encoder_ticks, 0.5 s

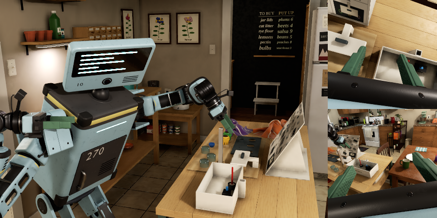R joints 39 53 63 144 -65 78 3, 294 -316 415, 72 69 -7, 69 -71 15, 110. L joints 125 74 -79 123 -110 92 66, 501 391 239, 54 20 -82, 34 -94 -1, 62. Torso joints 410. Base. Camera 1106 -968 703, -56 79 -24, 82 57 -2
2490,2653,2763,3684,1314,2931,2079,110,3470,2887,1146,3452,794,3092,2802,62,410,0,0,2048

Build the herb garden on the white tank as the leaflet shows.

2491,2655,2763,3684,1314,2930,2080,110,3455,3028,1188,3365,848,3104,2661,62,410,0,0,2048
